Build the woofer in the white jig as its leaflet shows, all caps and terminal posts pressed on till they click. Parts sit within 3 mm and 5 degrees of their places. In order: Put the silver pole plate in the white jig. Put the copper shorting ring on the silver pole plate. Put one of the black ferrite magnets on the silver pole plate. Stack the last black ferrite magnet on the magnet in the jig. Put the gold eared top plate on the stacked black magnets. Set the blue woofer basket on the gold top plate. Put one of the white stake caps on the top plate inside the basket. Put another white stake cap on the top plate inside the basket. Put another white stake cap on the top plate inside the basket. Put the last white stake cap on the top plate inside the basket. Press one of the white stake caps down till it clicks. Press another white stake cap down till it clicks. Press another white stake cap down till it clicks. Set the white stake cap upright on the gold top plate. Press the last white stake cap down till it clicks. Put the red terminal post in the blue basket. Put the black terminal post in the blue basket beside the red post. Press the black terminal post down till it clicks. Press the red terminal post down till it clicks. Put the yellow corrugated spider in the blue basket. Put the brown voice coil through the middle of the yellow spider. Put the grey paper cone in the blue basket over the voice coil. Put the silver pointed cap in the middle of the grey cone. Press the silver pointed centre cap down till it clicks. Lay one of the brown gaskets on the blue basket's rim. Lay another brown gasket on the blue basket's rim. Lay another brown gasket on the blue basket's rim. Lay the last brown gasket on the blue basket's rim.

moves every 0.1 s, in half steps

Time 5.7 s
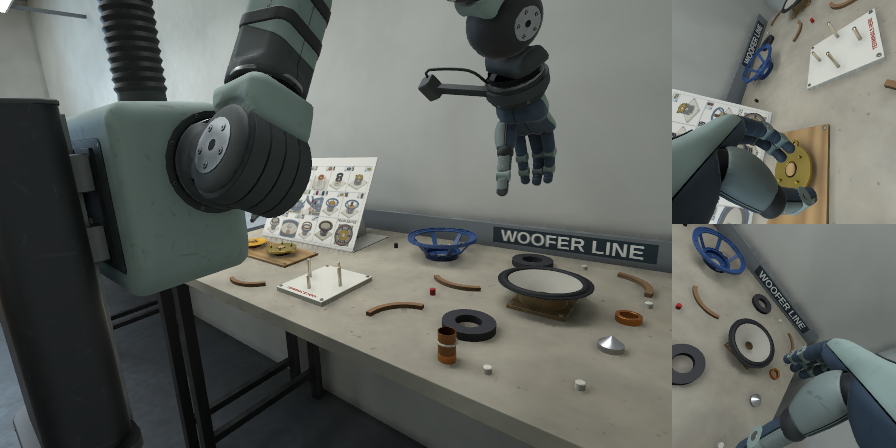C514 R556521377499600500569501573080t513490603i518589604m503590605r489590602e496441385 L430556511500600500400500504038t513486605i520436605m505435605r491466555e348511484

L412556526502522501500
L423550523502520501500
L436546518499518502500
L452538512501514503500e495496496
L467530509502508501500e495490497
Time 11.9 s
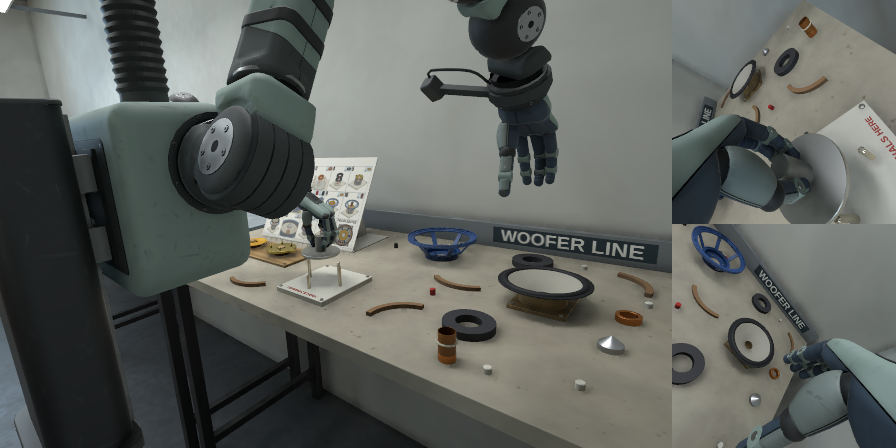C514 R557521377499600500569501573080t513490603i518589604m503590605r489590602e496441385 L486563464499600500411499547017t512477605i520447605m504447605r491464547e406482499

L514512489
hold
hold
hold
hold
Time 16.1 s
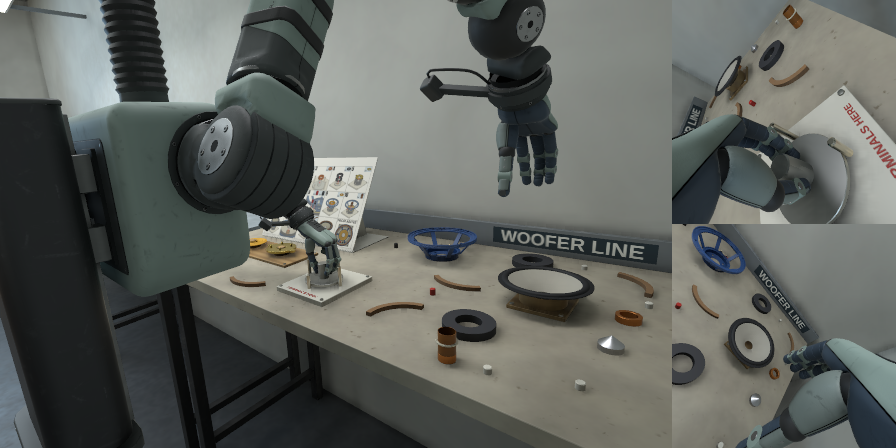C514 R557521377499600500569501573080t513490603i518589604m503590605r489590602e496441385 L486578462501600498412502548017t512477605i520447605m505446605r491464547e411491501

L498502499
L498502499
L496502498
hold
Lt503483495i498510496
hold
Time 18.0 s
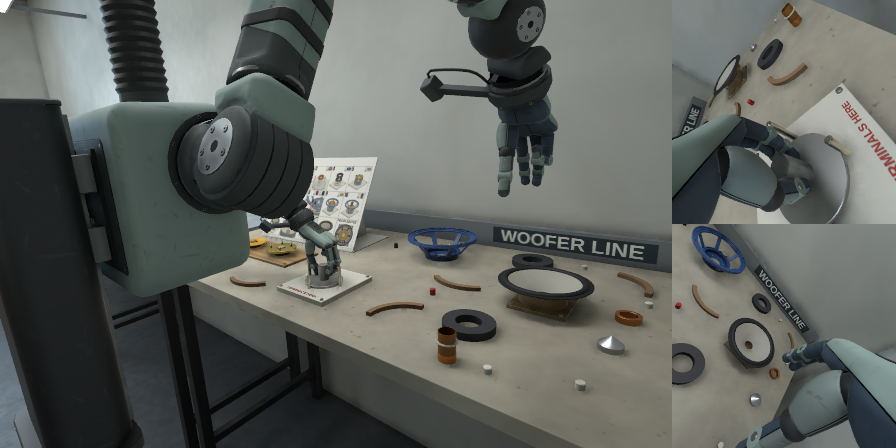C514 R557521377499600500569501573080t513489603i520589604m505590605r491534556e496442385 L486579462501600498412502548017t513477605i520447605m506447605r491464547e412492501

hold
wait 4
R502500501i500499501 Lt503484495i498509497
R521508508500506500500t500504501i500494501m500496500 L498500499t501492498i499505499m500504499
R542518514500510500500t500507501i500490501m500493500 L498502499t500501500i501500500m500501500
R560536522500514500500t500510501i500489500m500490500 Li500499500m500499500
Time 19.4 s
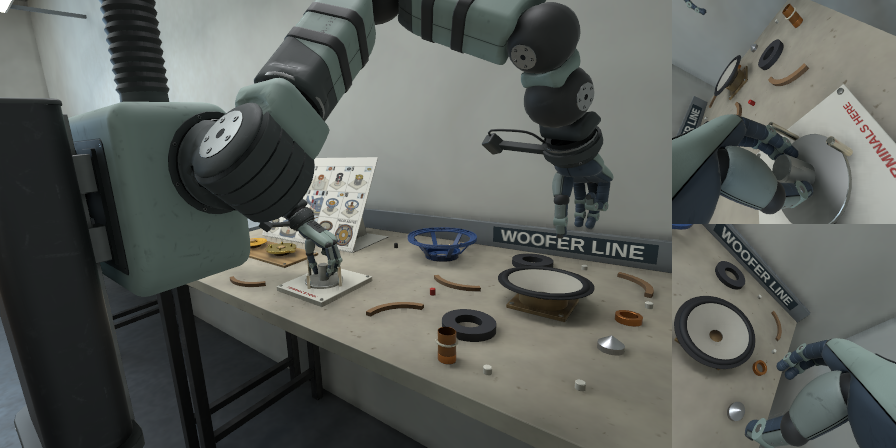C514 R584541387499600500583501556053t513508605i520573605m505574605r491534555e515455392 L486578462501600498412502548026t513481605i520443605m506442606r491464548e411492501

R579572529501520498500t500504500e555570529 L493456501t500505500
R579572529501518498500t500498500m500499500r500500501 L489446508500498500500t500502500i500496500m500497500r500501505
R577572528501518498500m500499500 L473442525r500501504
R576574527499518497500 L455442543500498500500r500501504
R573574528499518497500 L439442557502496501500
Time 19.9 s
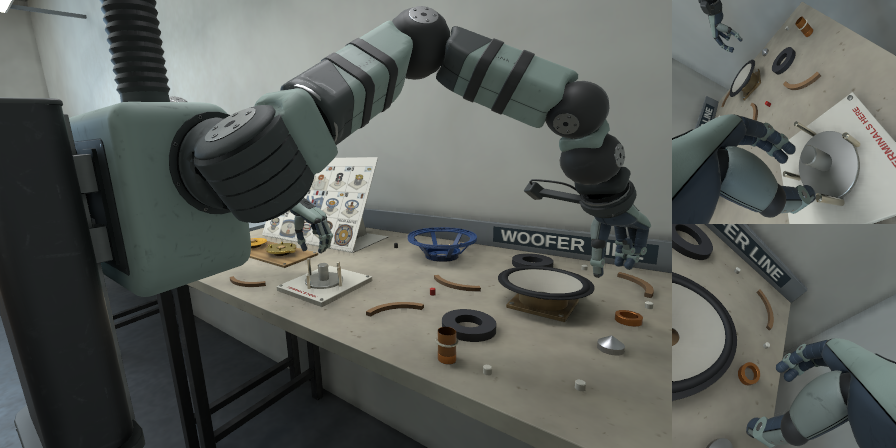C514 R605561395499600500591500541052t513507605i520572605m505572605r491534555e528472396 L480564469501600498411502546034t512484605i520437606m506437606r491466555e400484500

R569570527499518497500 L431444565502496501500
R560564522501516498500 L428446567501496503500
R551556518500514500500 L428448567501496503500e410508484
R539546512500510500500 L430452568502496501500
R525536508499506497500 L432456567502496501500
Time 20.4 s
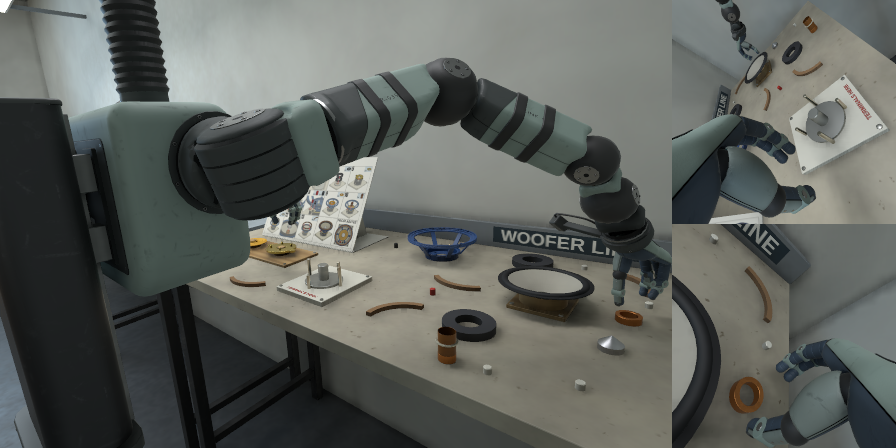C514 R618577400499600500595501530052t513507605i520572605m505572605r491534555e537489394 L461551487501600499410501543034t512484605i520437606m506437606r491466555e375484496

R512520503499504497500 L437464561501496503500
L446470552501496503500
L456484541
L468492529502498501500
L481498516
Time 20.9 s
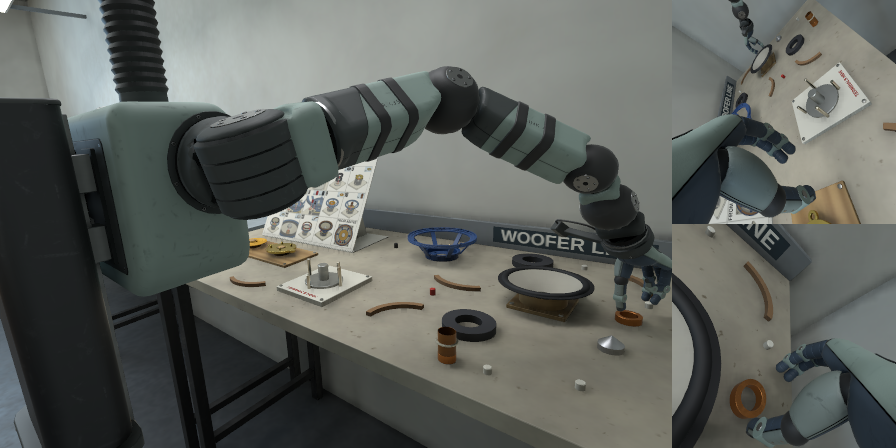C514 R619578401500600500596500529052t513507605i520572605m505572605r491534555e538492394 L450546499500600500409500540034t512484605i520437606m506437606r491466555e364487492

hold
hold
hold
hold
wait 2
R497498496
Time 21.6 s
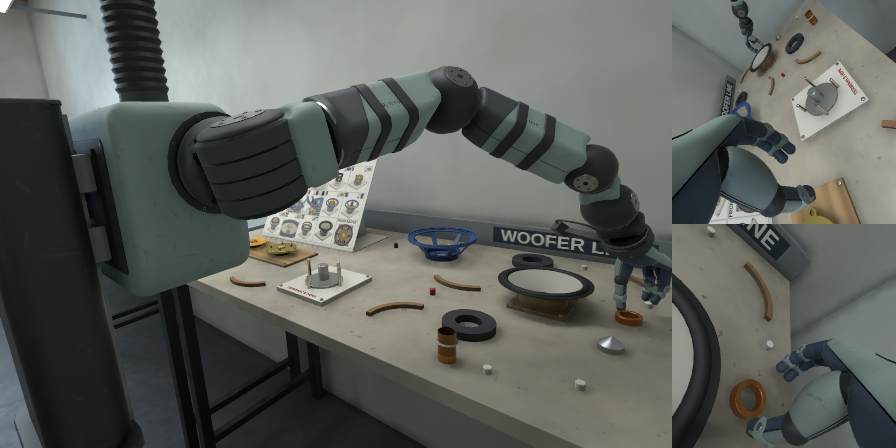C514 R619578401500600500596500529052t513507605i520572605m505572605r491534555e538492394 L450546499500600500408500540034t512484605i520437606m506437606r491466555e363487492

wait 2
R498498499
hold
R497502501
R496508503
R496510503
R496510503
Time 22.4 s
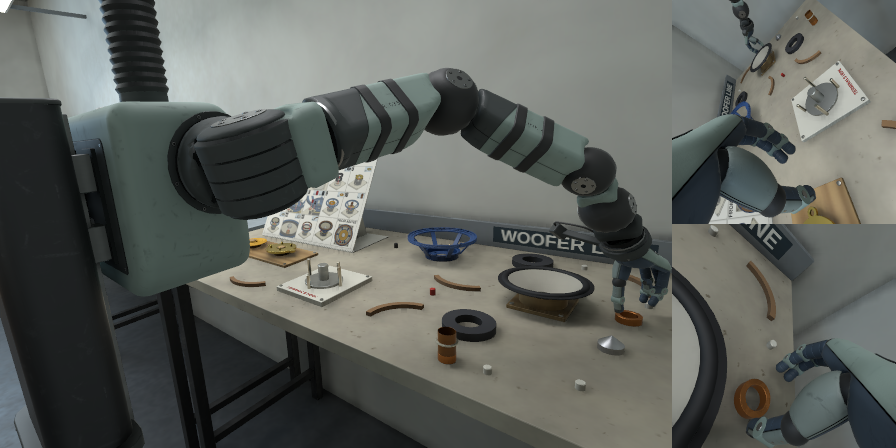C514 R619580401500600500596500529052t513507605i520572605m505572605r491534555e538493395 L450546499500600500408500540034t512484605i520437606m506437606r491466555e363487492

R495508502502500501500
R495508502
R496510498
R498510499
R498510499
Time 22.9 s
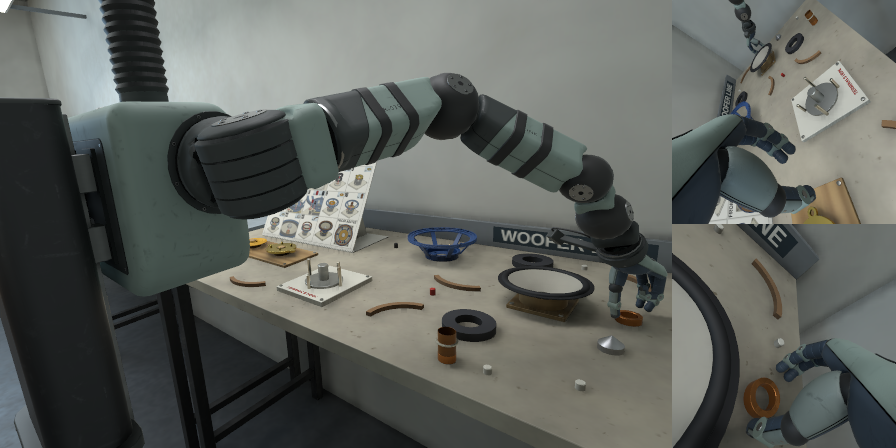C514 R618583402500600500596500529052t513507605i520572605m505572605r491534555e538494395 L450546499500600500408500540034t512484605i520437606m506437606r491466555e363487492

R498510499
R498508499
R498506499
R498506499
R498506499
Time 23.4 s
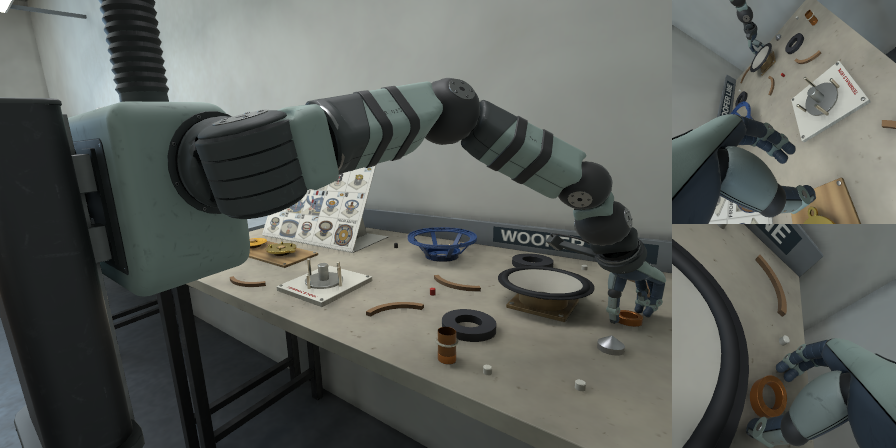C514 R618585402500600500596500529052t513507605i520572605m505572605r491534555e539496395 L450546499500600500408500540034t512484605i520437606m506437606r491466555e363487492

R498506499
R499506497
R499504497
R498498499
hold
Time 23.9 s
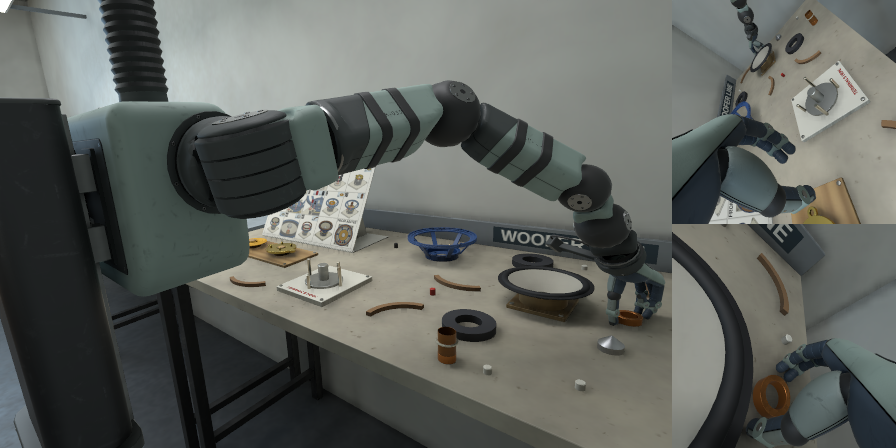C514 R618586402500600500596500529052t513507605i520572605m505572605r491534555e539497395 L450546499500600500408500540034t512484605i520437606m506437606r491466555e363487492

R499498497
hold
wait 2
R501498498
R502498496t500502500i500498500m500498500
Rt500505500i500495500m500495500
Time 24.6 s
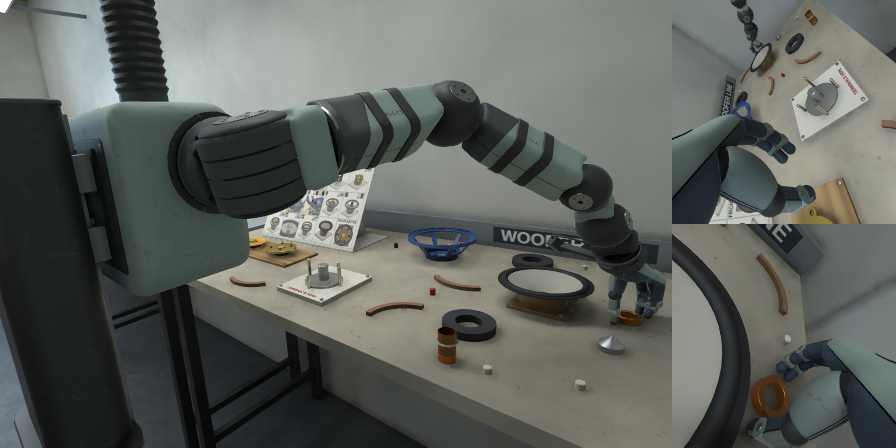C514 R618586402500600500596500529052t513507605i520572605m505571605r491534555e539497395 L450546499500600500408500540034t512484605i520437606m506437606r491466555e363487492

hold
Rt500505500i500495500m500495500
Rt500504500i500495500m500495500
Rt500504500i500495500m500495500
Rt500504500i500495500m500495500
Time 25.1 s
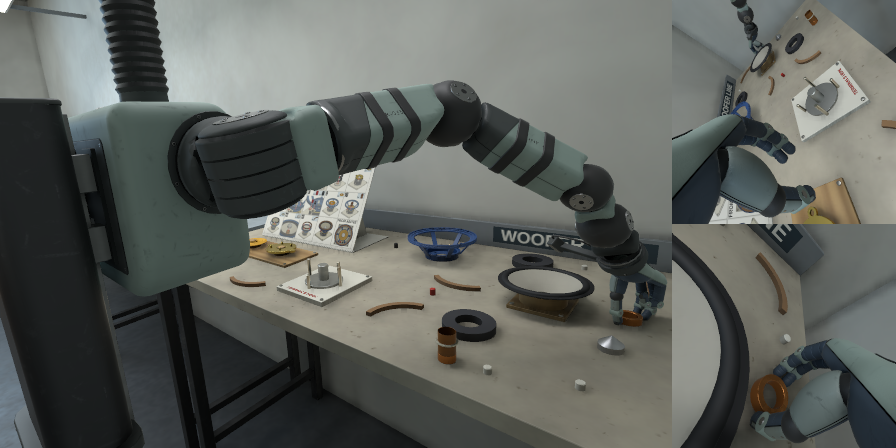C514 R619586402500600500596500529037t513513605i520564605m505564605r491534555e539497394 L450546499500600500408500540034t512484605i520437606m506437606r491466555e363487492

Rt500504500i500495500m500495500
Rt499504500i500495500m500495500
Rt500501500i500499500m500499500
Rt500505499i500498499m500499499r500500499
Rt501510498i500497499m500497499r500500498
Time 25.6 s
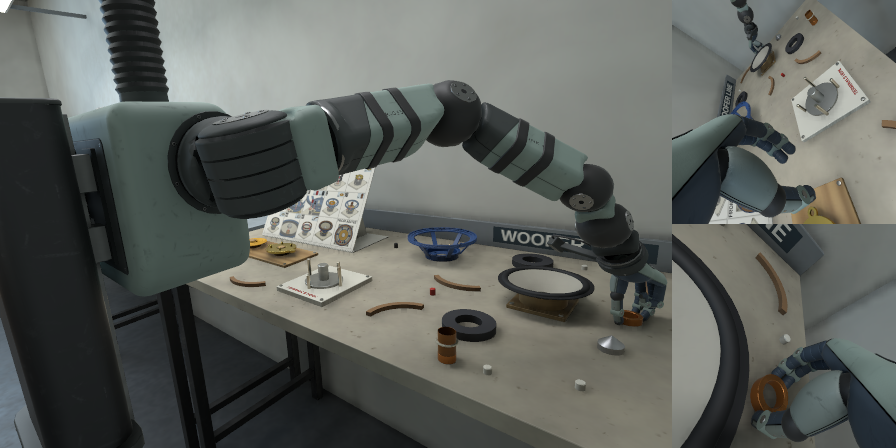C514 R619586402500600500596500529033t513515605i520561605m505560605r491534555e539497394 L450546499500600500408500540034t512484605i520437606m506437606r491466555e363487492

R498498499t501513498i499495499m500496499
R498484499t501511498m500495499r500500497
R496468498t501512498i499493499m500494498
R491450500498498499500r500500498
R484436506500494500500r500500498
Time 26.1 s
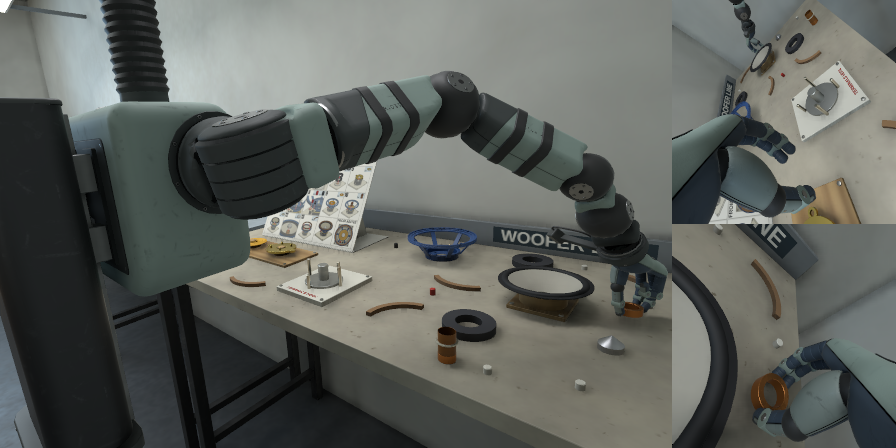C514 R618580402500600500596500530031t513517604i520561605m505560605r491534552e538492395 L450546499500600500408500540034t512484605i520437606m506437606r491466555e363487492

R466426515500490500500r500500498
R447424523500486500500
R427430532500480500500r500501498
R416440537500476500500
R408450540500474500500
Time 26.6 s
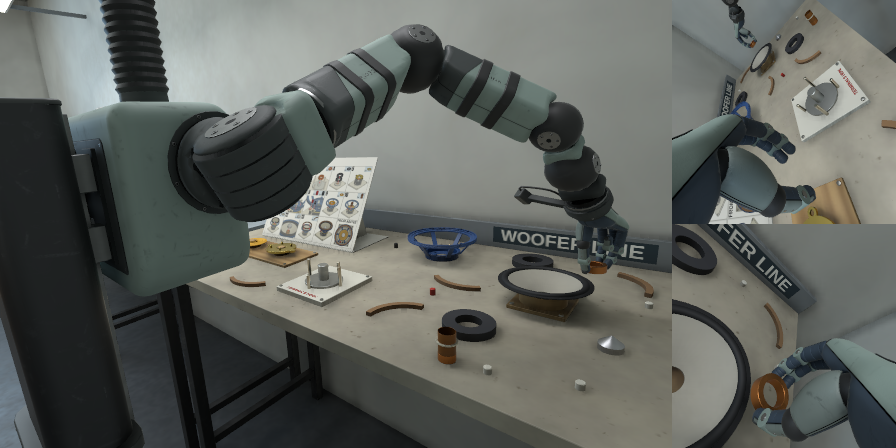C514 R603562409500600500590500544031t513517604i520561605m505560605r491534549e526475401 L450546499500600500408500540034t512484605i520437606m506437606r491466555e363487492

R404458543500474500500r500501498e434460535
R401468544499472502500
R401474545499472502500
R398480546501472503500e441458507
R399484545502472501500e449446487
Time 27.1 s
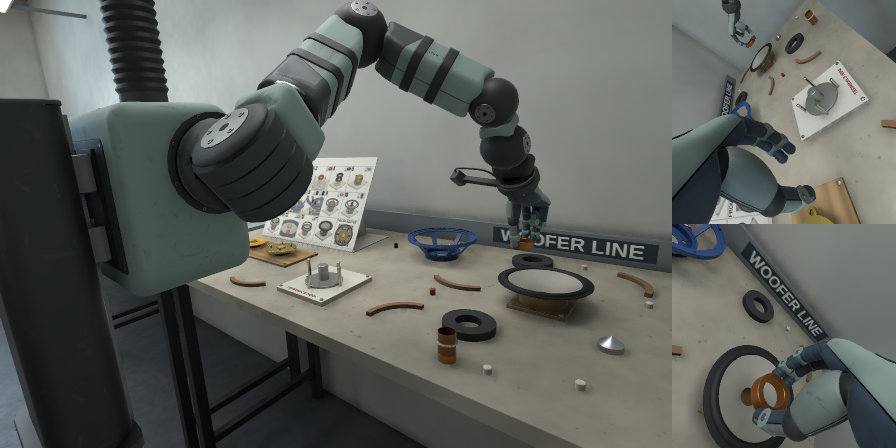C514 R577554421500600500577500564031t513517604i520561605m505560605r491535547e508464408 L450546499500600500409500540034t512484605i520437606m506437606r491466555e364487492

R399488545502472501500e455444474
R399490545499470502500e459448469
R398494546499470502500e465454467
R398496546500472500500e472460466
R398500546502472501500e479466465
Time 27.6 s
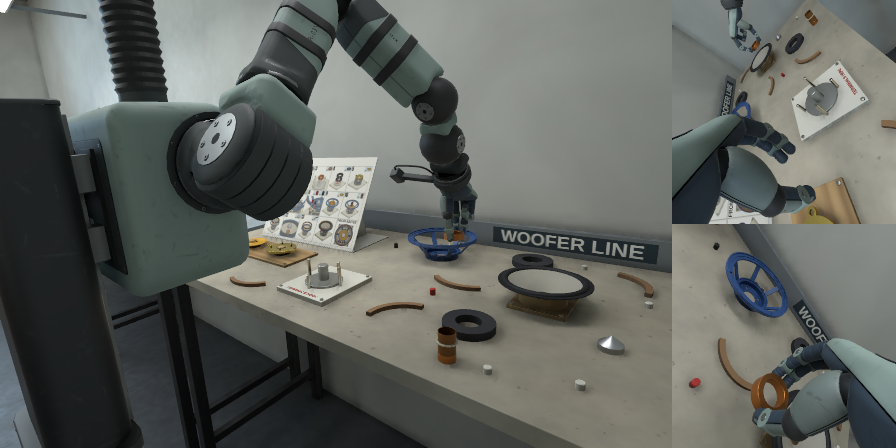C514 R550552433500600500557500582031t513517604i520561605m505560605r491535547e497451400 L450546499500600500409500540034t512484605i520437606m506437606r491466555e364487492

R398500546501470503500e489472468
R399504545499470502500e496480471
R398506546500472500500e499486479
R398510546502472501500e500496491
R398512546502470501500e498502504
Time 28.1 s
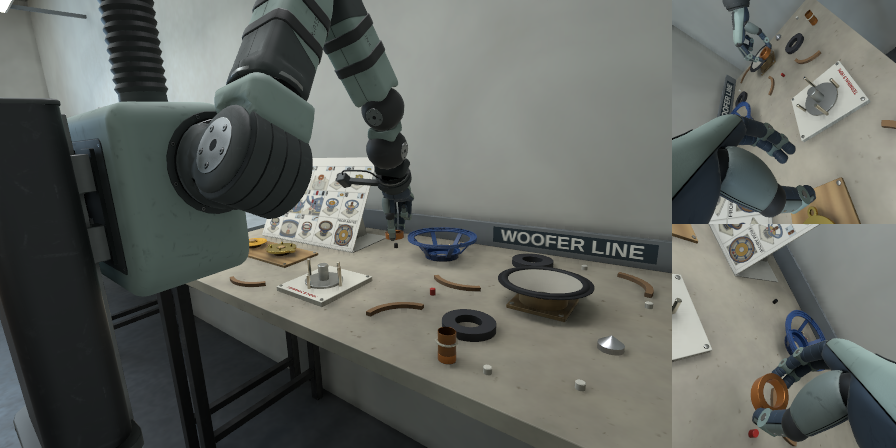C514 R523554446499600500533500594031t513517604i520561605m505560605r491535547e495446394 L450546499500600500409500540034t512484605i520437606m506437606r491466555e364487492

R398516546499470502500e502508514
R399520545499472502500e506514520
R401526544500474500500e509522527
R407530542502474501500e515530534
R419532534502478501500e516534536
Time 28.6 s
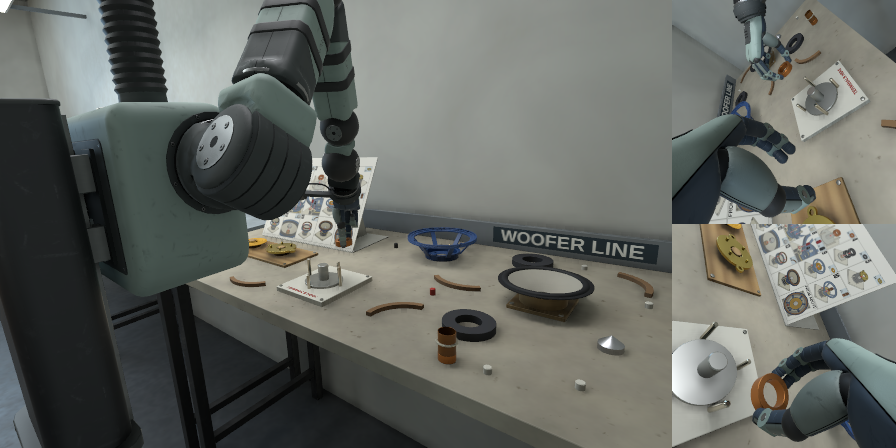C514 R497560458499600499508501600031t513517604i520561605m505560605r491535547e496450399 L449546499500600500408500540034t512484605i520437606m506437606r491466555e364487492

R436536527500482500500e520538536
R456538517500488500500e518538535
R475534510502492501500e519534529
R488522503e515524516
Re508510506
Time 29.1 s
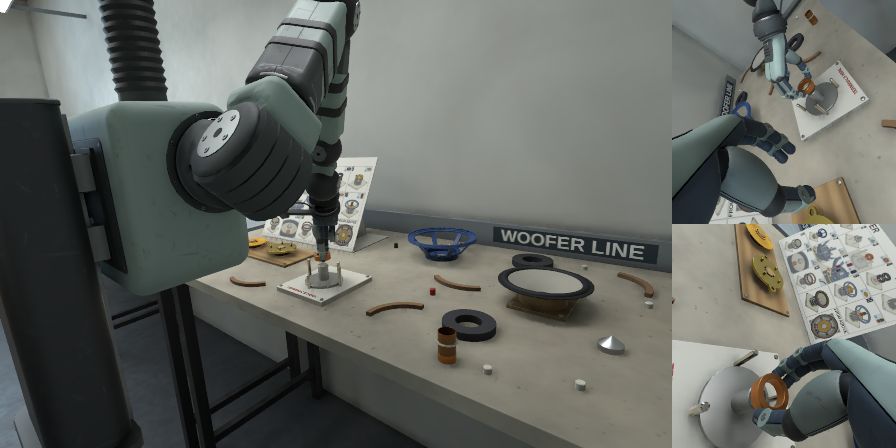C514 R486569463499600500498500600031t513517604i520561605m505560605r491535547e500458407 L450546499500600500409500540034t512484605i520437606m506437606r491466555e364487492

R500498496500500500500
hold
hold
R501504498
R501510498499498497500
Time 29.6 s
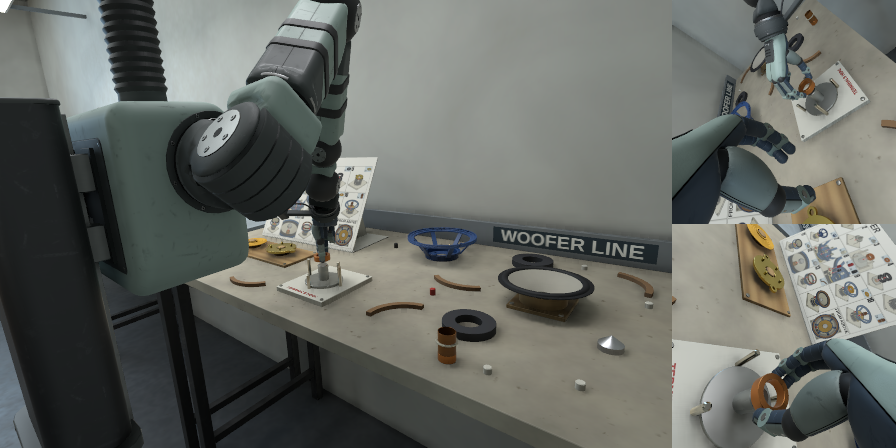C514 R486569462499600499498501600031t513517604i520561605m505560605r491535547e500458407 L449546499500600500408500540034t512484605i520437606m506437606r491466555e364487492

R501512498
R500508496
R500504496
hold
hold
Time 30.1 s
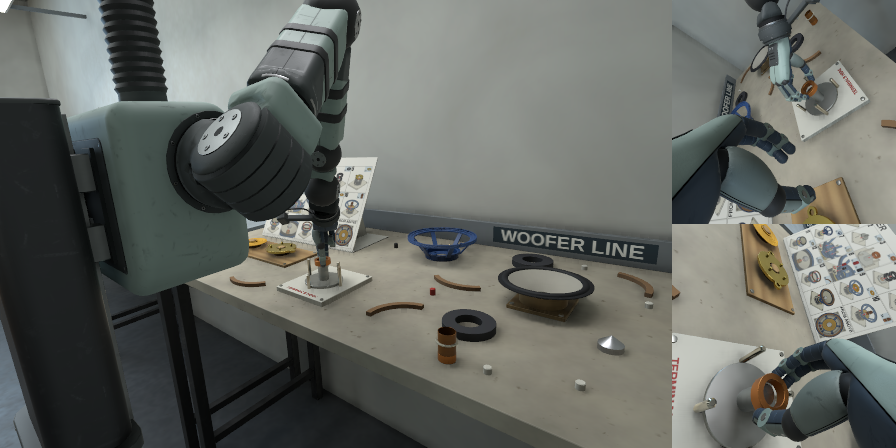C514 R486571462500600499497501600031t513517604i520561605m505560605r491535547e500460409 L450546499500600500408500540034t512484605i520437606m506437606r491466555e364487492

hold
hold
hold
R502498496
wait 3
R498498499
hold
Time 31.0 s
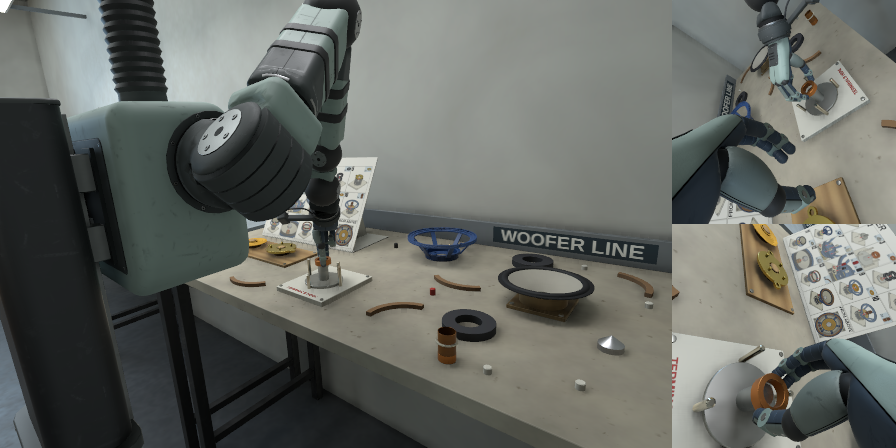C514 R487571462500600499497501600031t513517604i520561605m505560605r491535547e500460408 L450546499500600500408500540034t512484605i520437606m506437606r491466555e364487492

R498498499
hold
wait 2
R499500497
R499502497502498501500
R499504497
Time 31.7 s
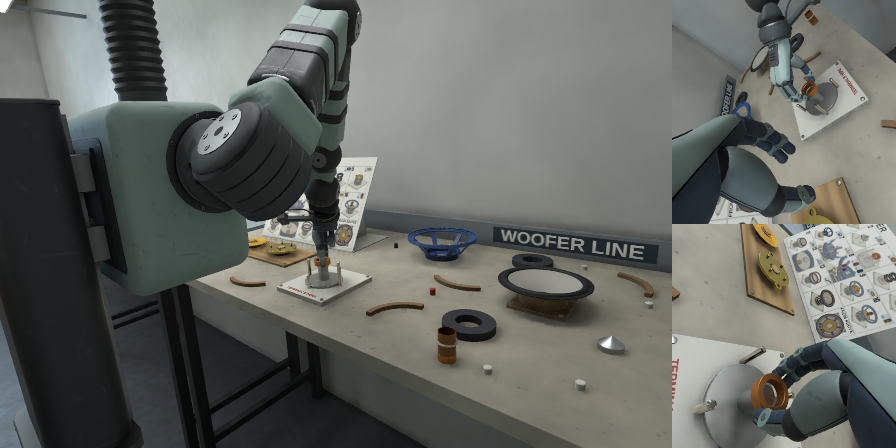C514 R486572463500600500496500600031t513517604i520561605m505560605r491535547e500460409 L449546499500600500408500540034t512484605i520437606m506437606r491466555e364487492

R501506498e514512502
R499508497e519514502
R500508496e521516501
R502508496e516514503
R499508497e509512504
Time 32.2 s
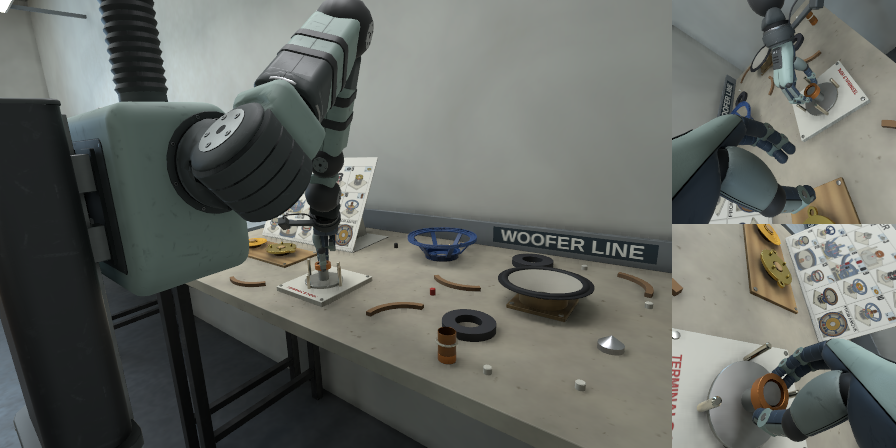C514 R486574463500600500496500600031t513516604i520561605m505560605r491535547e504463409 L450546499500600500408500540034t512484605i520437606m506437606r491466555e364487492

R499508497e503512508
R499510497e503512508
R501510498
R501510498
R500510496
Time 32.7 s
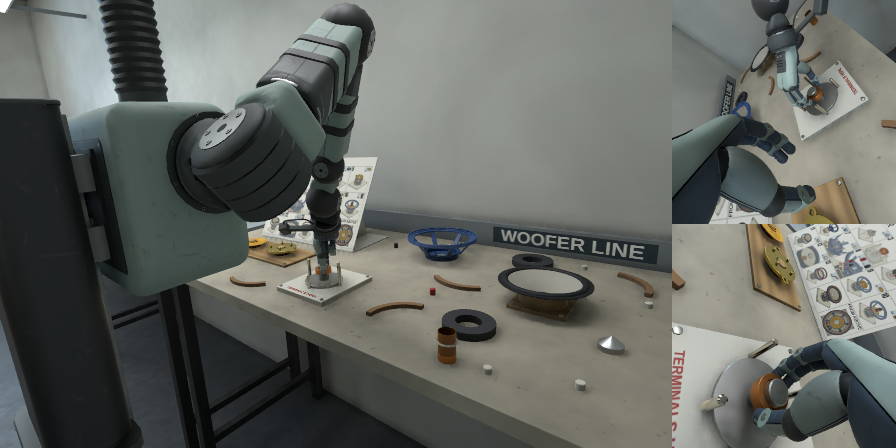C514 R486577463500600500496500600031t513516604i520561605m505560605r491535547e505465411 L450546499500600500408500540034t512484605i520437606m506437606r491466555e364487492

R500510496
R499510497
R501508498
R501508498
R500508496
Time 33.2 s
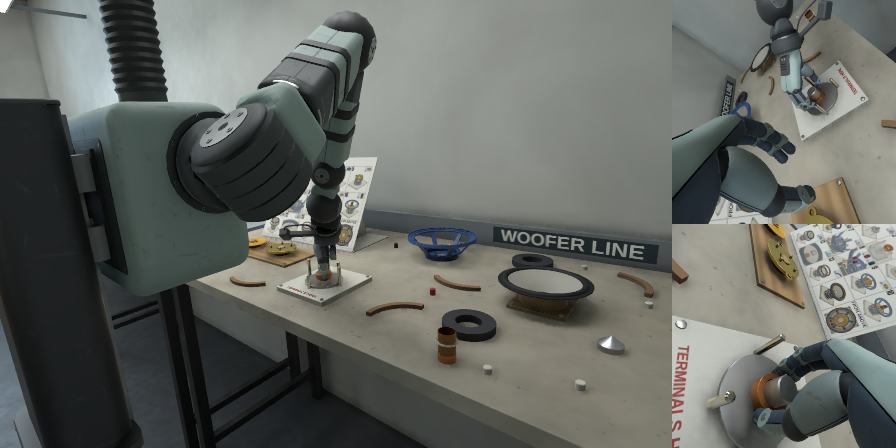C514 R486580463500600500496500600031t513516604i520561605m505560605r491535547e506468412 L450546499500600500408500540034t512484605i520437606m506437606r491466555e364487492

R499508497
R499506497
R501504498
R499498497
hold
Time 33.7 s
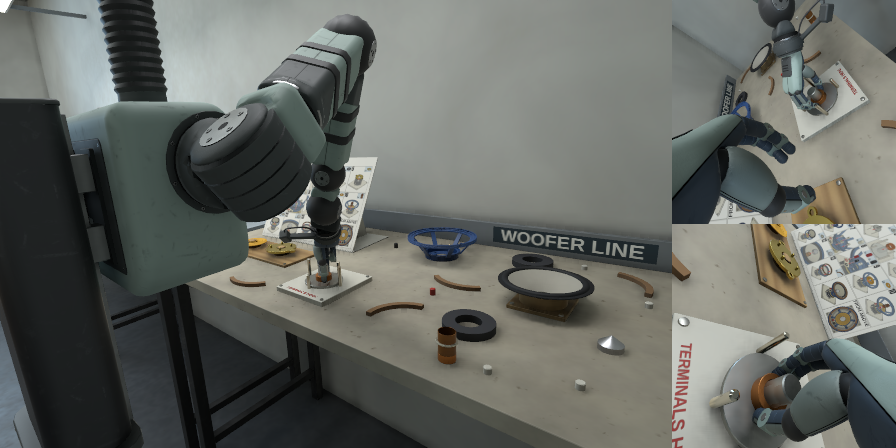C514 R486581463500600500496500600031t513516604i520561605m505560605r491535547e506469413 L449546499500600500408500540034t512484605i520437606m506437606r491466555e364487492

hold
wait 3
Rt501509498i500495499m500496499r500501500
Rt500503500i500498500m500499500r500501500
Rt500499500i500501500m500501500r500499500
R502498496r500499500
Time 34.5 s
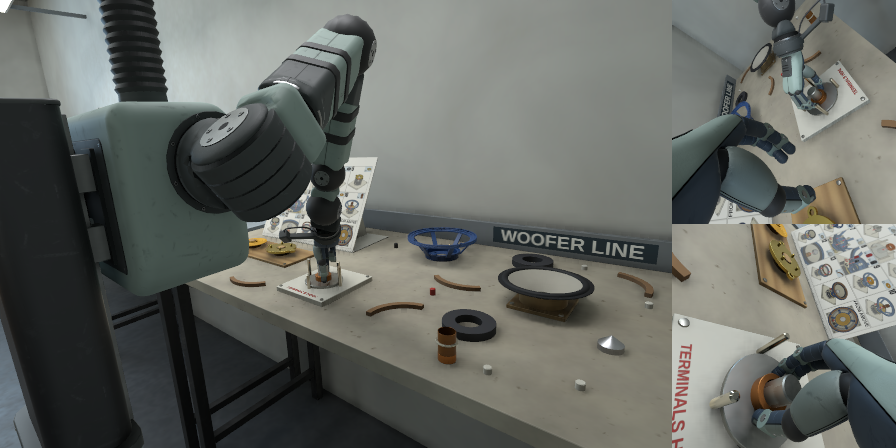C514 R486581463500600500496500600033t513515605i520561606m505560605r491536547e506469413 L450546499500600500408500540034t512484605i520437606m506437606r491466555e364487492

Ri500501500m500501500
Rt500499500i500501500m500501500
Rt500497500i500503500m500503500
Rt500493500i500507500m500507500r500499502
Rt500495500m500507500r500499504
Rr500499505
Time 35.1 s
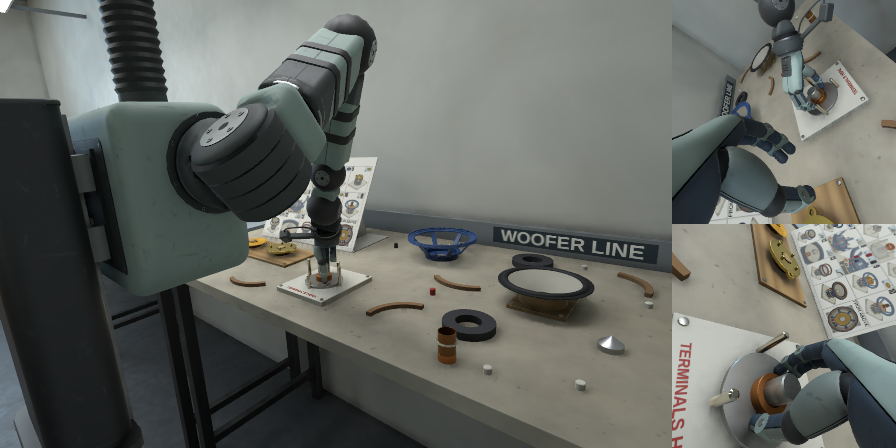C514 R486581463500600500496500600045t513510605i520568606m505567605r491534549e506469413 L450546499500600500408500540034t512484605i520437606m506437606r491466555e364487492

Rr500499505
Rm500501500r500500504
Rr500500503
hold
Rr500500501
hold
R499496497
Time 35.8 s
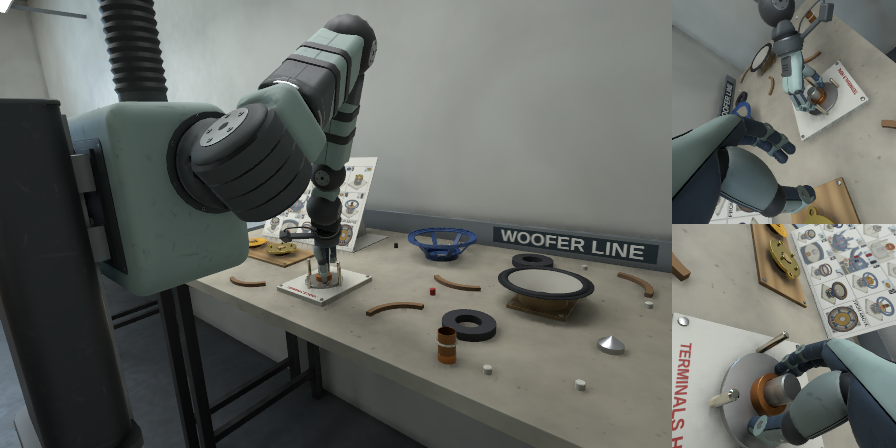C514 R486581463500600500496500600048t513509605i520569606m505569605r491534555e506469413 L450546499500600500408500540034t512484605i520437606m506437606r491466555e364487492

R499488497
R499478497
R499466497
R500460496
hold
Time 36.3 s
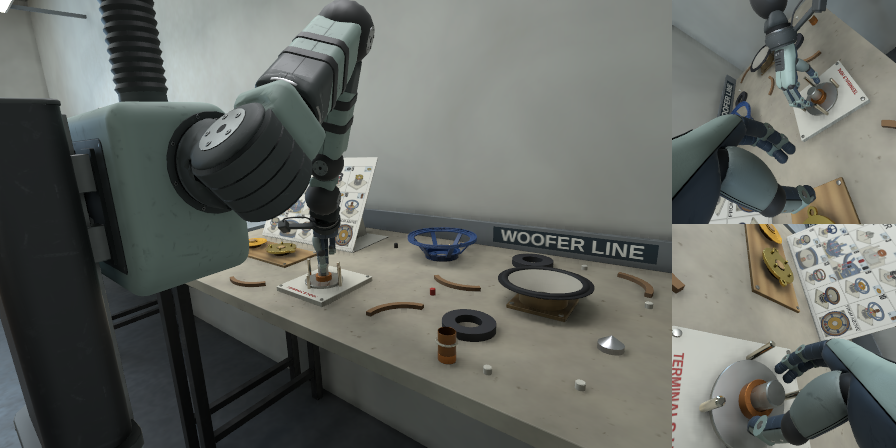C514 R486575463500600500496500600048t513509605i520569606m505569605r491534555e505463409 L450546499500600500408500540034t512484605i520437606m506437606r491466555e364487492

R499496497
R501506498
hold
hold
R499498497
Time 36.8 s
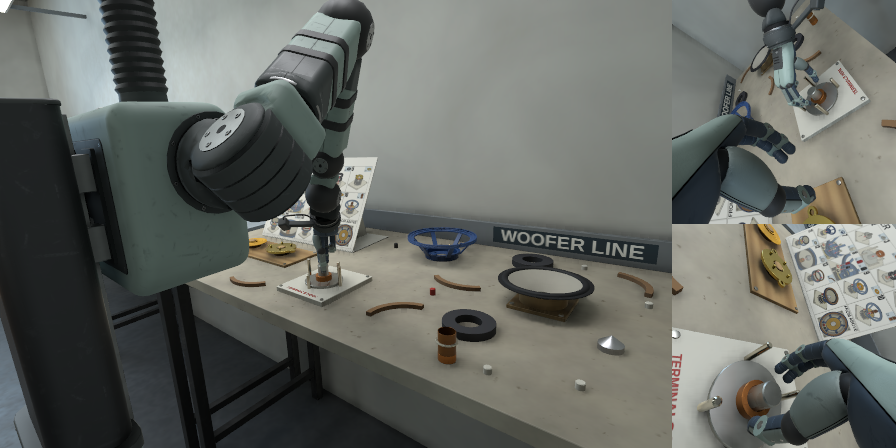C514 R486574463500600500496500600048t513509605i520569606m505569605r491534555e505463409 L450546499500600500409500540034t512484605i520437606m506437606r491466555e364487492

Ri500501500
Rt499496500i500507499m500503500r500500501
Rt499482499i499521496m500514499r500501513
Rt498470492i498532489m499527494r498521536
Rt500466485i498533485m498534488r498553540
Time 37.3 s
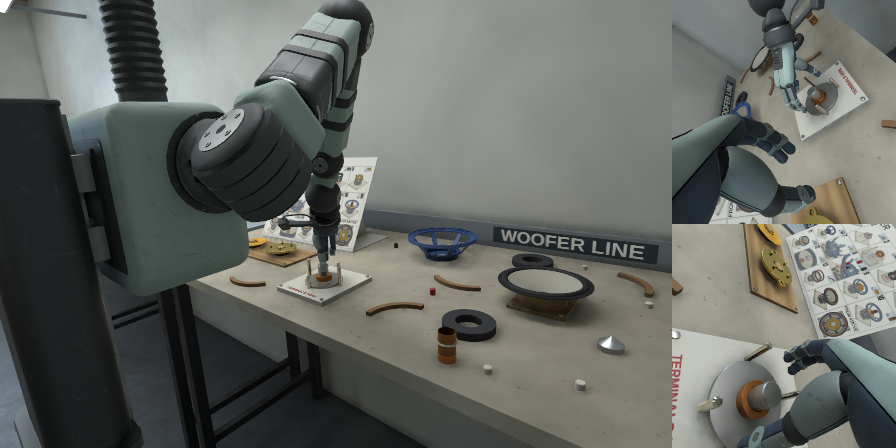C514 R486574463500600500496500600080t512487602i519594600m505588603r490540580e505463409 L450546499500600500408500540034t512484605i520437606m506437606r491466555e364487492

Rt500476486m498528487r496575518
Rt501487490r500560498
Rt501496495
Rr501510494
R503496495t500501500i500499501m500498501r500498502
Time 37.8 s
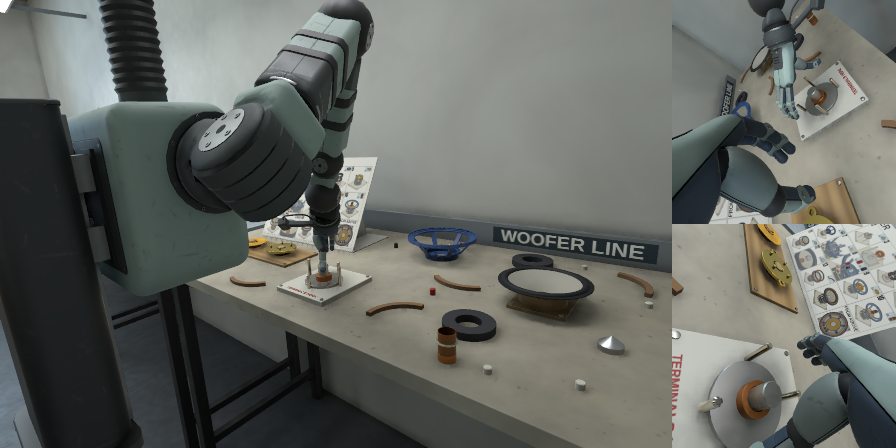C514 R486574463500600500496500600080t513469589i518610590m503610591r489610588e505463409 L450546499500600500408500540034t512484605i520437606m506437606r491466555e364487492

R515482483t500504504i500495504m500494504r500493506
R531468468t500508507i500492507m500491507r500490508
R550470451t500510508i500490508m500490508r500495504
R564480435t500506505i500499500m500501499
R576490425t500511506i499493503m500498500r500498501
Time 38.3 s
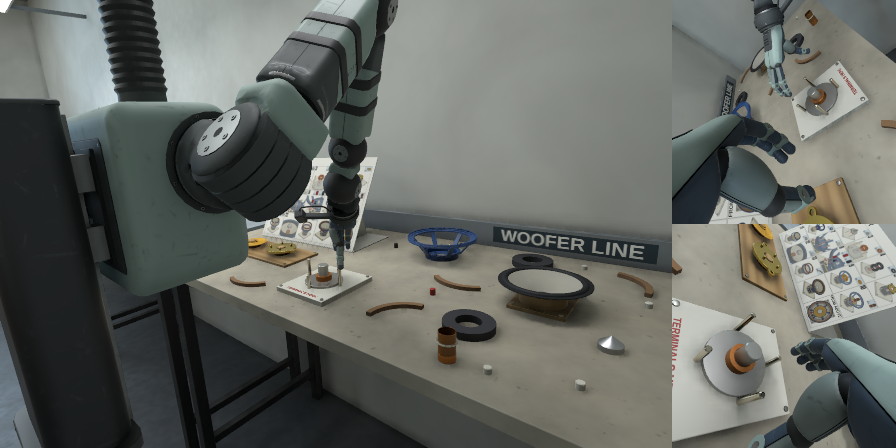C514 R498569452500600500496500600080t513479598i518602596m504602597r489602595e512458399 L450546499500600500409500540034t512484605i520437606m506437606r491466555e364487492

R580494421t500495496i500496502m500498501r500496502
R582500417t500497497i500497502m500497503
R582504417t500498499i500499502m500497503
R581508419499502497500t500501501m500498502
R583510420i500499501
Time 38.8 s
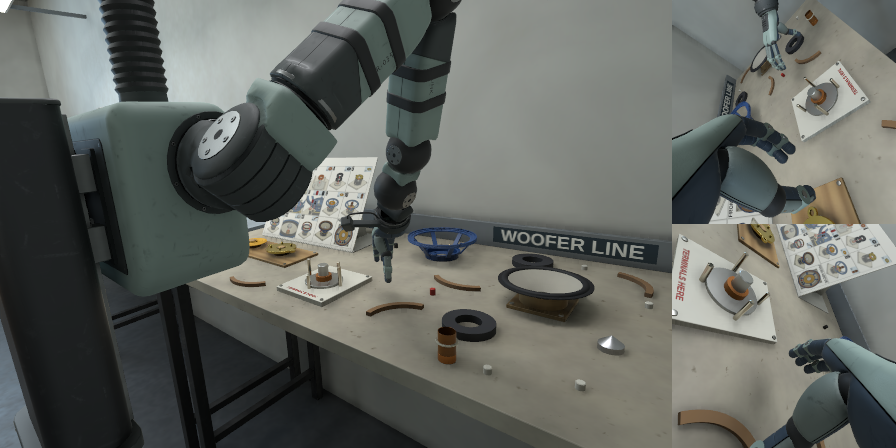C514 R519569432500600500497500600080t513479598i518598600m504598600r489598597e529459377 L450546499500600500408500540034t512484605i520437606m506437606r491466555e364487492

R581510419t500503502i500498501
R581512419t500514505i500492503m500495501
R579516423t500501500i500500499m500499500
R576518425t500499499i500502499m500501500e521526428
R567518434
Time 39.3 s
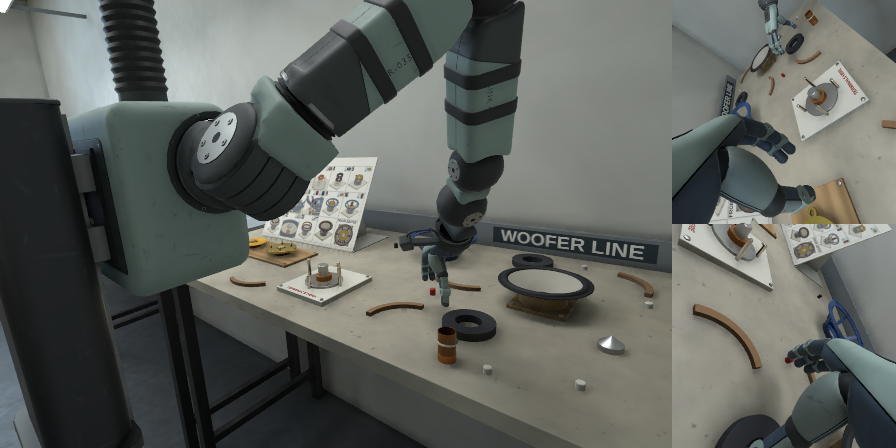C514 R540573412500600500497500600080t513483599i518596600m504597601r489598597e536464355 L450546499500600500408500540034t512484605i520437606m506437606r491466555e364487492

R556518443
R543520456t500499500
R530520470
R514514485
hold
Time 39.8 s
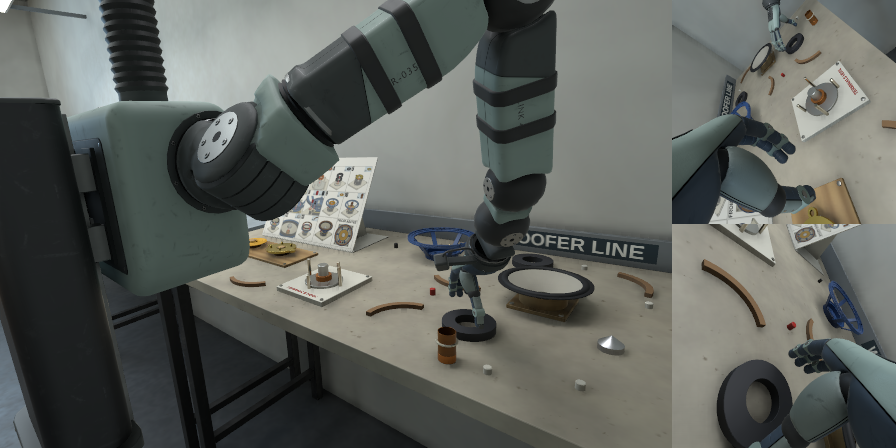C514 R549578404500600500497500600080t513481599i518597600m504598601r489598597e539469348 L450546499500600500408500540034t512484605i520437606m506437606r491466555e364487492

hold
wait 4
R498498499
hold
hold
hold
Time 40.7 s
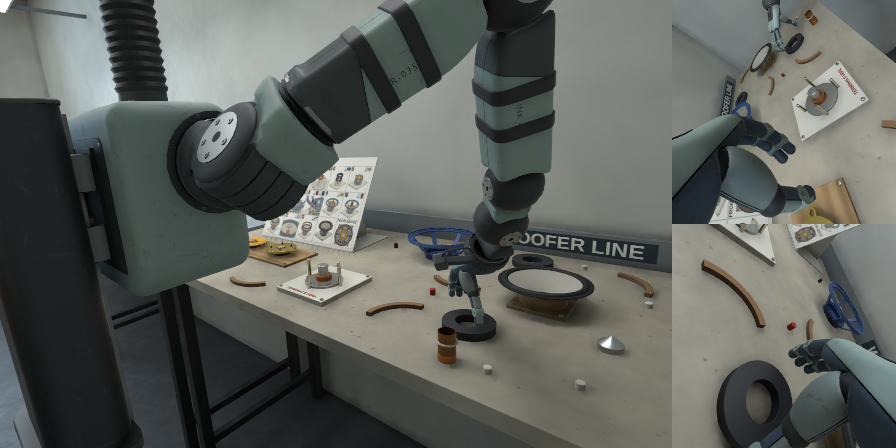C514 R549578405500600500497500600080t513481599i518597600m504598601r489598597e539469348 L450546499500600500408500540034t512484605i520437606m506437606r491466555e364487492

R500514504
R500530509
R499536506
R499530502
R499516497
